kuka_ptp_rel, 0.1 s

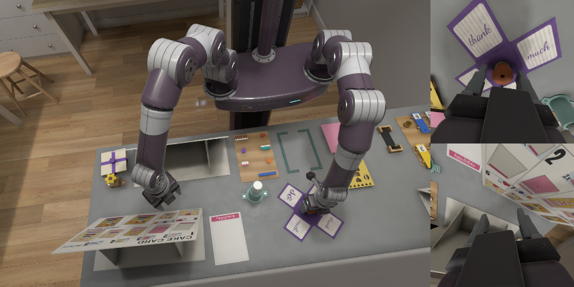R joints 33 30 22 87 1 41 -70, 424 -422 218, 0 1 -100, 59 -81 -1, 64. L joints -13 61 17 79 0 24 12, 491 93 32, -1 1 -100, -1 -100 -1, 66. Torso joints 815. Base. Camera 668 -259 1005, -47 2 -88, 14 99 -5

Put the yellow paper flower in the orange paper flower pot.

R: PTP_REL {A1 2.16, A2 0.64, A3 -0.28, A4 -0.82, A5 0.01, A6 0.47, A7 0.12}
L: PTP_REL {A1 0.69, A2 -3.17, A3 0.96, A4 3.15, A5 0.03, A6 -0.90, A7 1.29}
